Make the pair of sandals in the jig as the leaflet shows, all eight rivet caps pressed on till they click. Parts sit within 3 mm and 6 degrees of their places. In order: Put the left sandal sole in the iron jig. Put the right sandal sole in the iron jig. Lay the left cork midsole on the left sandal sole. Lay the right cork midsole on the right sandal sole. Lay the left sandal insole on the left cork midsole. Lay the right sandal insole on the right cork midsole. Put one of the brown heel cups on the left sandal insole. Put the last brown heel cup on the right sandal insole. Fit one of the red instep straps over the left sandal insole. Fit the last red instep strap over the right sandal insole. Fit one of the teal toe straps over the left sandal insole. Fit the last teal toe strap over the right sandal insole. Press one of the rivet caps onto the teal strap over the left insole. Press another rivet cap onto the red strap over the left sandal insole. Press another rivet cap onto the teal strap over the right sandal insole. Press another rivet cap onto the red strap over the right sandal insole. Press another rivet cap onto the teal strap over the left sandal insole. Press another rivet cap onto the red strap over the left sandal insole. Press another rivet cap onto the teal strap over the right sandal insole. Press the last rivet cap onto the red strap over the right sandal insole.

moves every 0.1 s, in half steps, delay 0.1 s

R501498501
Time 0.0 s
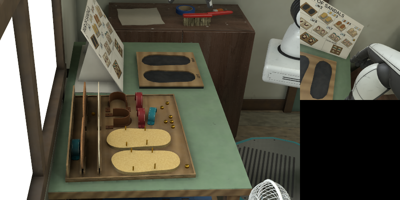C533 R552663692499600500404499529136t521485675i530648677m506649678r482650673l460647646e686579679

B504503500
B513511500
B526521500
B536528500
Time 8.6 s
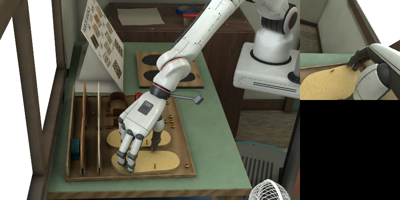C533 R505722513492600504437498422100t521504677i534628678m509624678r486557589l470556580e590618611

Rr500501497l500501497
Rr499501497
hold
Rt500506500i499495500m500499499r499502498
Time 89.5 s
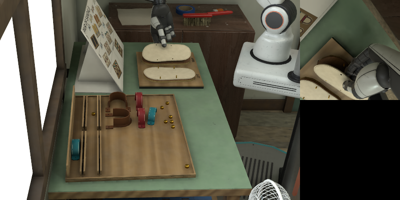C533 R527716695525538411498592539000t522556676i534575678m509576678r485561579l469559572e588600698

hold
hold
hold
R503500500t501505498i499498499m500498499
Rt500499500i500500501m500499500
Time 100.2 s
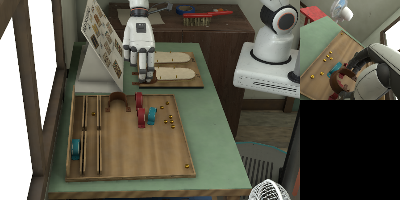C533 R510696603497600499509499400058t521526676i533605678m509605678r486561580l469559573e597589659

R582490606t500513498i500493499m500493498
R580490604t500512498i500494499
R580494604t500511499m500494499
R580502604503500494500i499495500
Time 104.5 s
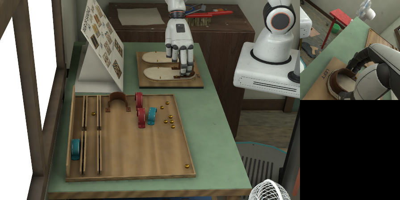C533 R546719650502600501510501401059t521525677i534605678m509605678r486561579l469559572e609583672

Rt500499500i500501500m500501500
Rt500499500i500502500m500502500
Rt500499500i500502500m500503500
Rt500498500i500503500m500503500
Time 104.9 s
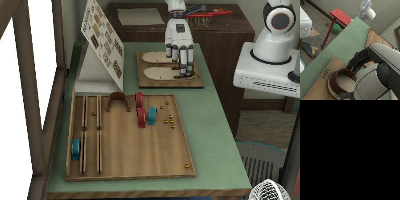C533 R546718650502600501510501401063t521523677i534608678m509608678r486561579l469559572e609583672

Rt500496500i500505500m500505500r500497504l501498503
Rt500498500r500496505l501496505
Rr500500507l501498507
Rr500499505l501499505
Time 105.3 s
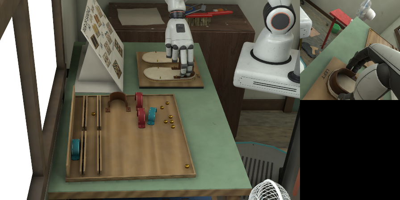C533 R546718650502600501510501401071t521520677i534612678m509612678r486558584l469556576e609583672

R501498501t500499500i500502500m499502500
R501494501r500500503l500500502
R501480501m500501500r500500503l500500502
R503460500r500500503l500500502
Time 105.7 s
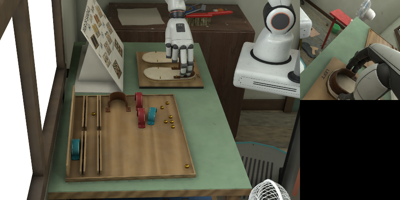C533 R546718650502600501510501401073t521519677i534614678m509614678r486558589l469556581e609583672

R503446500r500500503l501500503
R503442500r500500503
R500456500r500499502
R500480500
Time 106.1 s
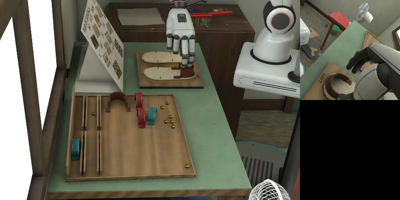C533 R546707650501600501510501401073t521519677i534614678m509614678r486558593l470556584e617580671

hold
R501500501
hold
Rt500498500i500502501m500499499
Rt500491501i498510502m499484493
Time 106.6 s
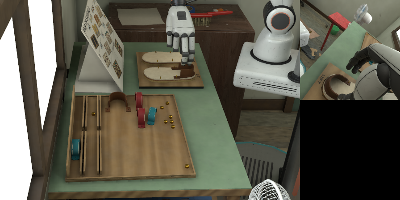C533 R546705650502600501510501401073t521519677i534614678m509614678r486557594l470556584e618580670

Rt500480501i493518501m498463473
Rt500476500i492526498m499455447
Rt501477497i492523496m501470442
Rt500485497i494514497m502488461
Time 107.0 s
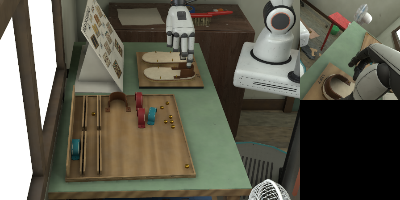C533 R546705650502600501510501401087t521495678i526640679m507568633r486557594l470556584e618580670

hold
Rm500499495
hold
hold
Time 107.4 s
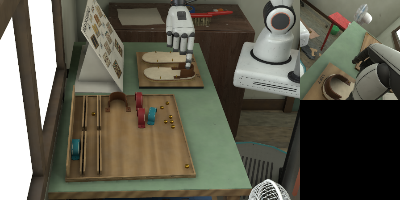C533 R546706650502600501510501401100t521484675i521649676m509562606r486557594l470556584e618580670

R486480486504502496500t500507502i500491502
R467466468510506490500t500513502i500486502
R449470452522514480500t500516501i500484501
R439484442535524472500t500511500i500488500
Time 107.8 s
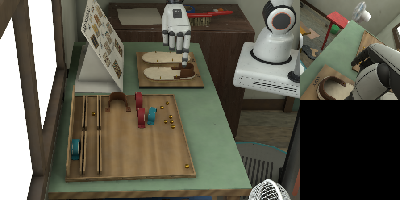C533 R541701646508600506507506400083t521494677i521636678m509562606r486557594l470556584e617580669

R436494439542530474500t500509500i500489500
R439500442546534478500t500511500i500488500
R442504445549540486500t500511500i500488500
R443504443549544495500t500510500i500495500
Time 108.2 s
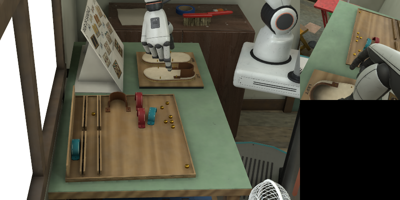C533 R529700635532589533488538408061t521509677i521620678m509562606r486557594l470556584e601586662

R443504443550546506500t500509500i500495500
R444506446548546513500t500502500i500494500m500500499r500500499
R445506448544546523500t501513499i501482498m500500496r500501497l500500497
R444506446540546533500t500502500i499500500m500500499r500500501l500499500
